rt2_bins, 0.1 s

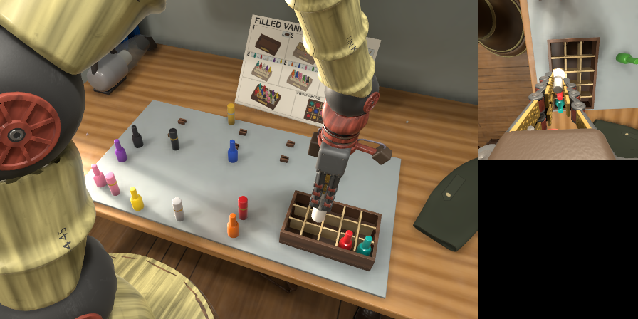R 490 -177 194, 0 1 -100, 99 10 1, 14. Base. Camera -22 -247 820, 61 32 -72, 45 -89 -1

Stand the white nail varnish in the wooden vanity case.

0 129 121 124 129 128 128 254 128 128 128
